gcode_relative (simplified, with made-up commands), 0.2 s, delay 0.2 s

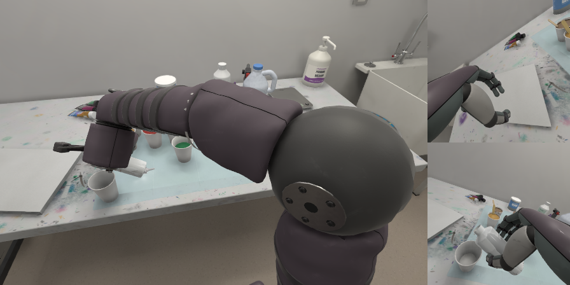R 556 71 181, 29 26 -92, 92 -33 20, 43, tips 16 11 140, 21 69 140, 4 68 141, -13 67 136, -27 65 121. L 659 390 207, 0 -1 -100, -100 -4 0, 39, tips 15 -15 139, 24 -69 140, 6 -69 140, -9 -32 71, -22 -32 62. Camera 50 -30 625, 69 -28 -66, -38 -93 0

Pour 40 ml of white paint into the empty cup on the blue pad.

T1 G91 G1 X-1.5 Y-5.7 Z9.4 A7.6 B-2.8 C0.0 S27.7
T2 G91 G1 X0.0 Y-0.3 Z0.1 A0.0 B0.0 C0.0 S39.1
